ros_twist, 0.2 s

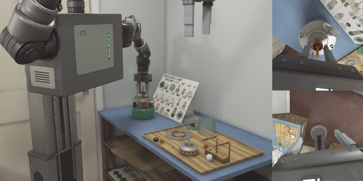R 555 -103 607, 0 0 -100, 0 -100 0, 110. L -143 801 170, 0 0 -100, 100 -1 0, 43. Base. Camera 832 -853 639, -51 83 -23, 85 52 -2

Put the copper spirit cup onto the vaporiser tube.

right_twist: {linear: {x: 0.000, y: 0.000, z: 0.000}, angular: {x: 0.00, y: 0.00, z: 0.00}}
right_gripper: {position: 0.110}
left_twist: {linear: {x: 0.000, y: 0.000, z: 0.000}, angular: {x: -0.02, y: 0.01, z: 0.00}}
left_gripper: {position: 0.044}
cmd_vel: {linear: {x: 0.000, y: 0.000}, angular: {z: 0.00}}
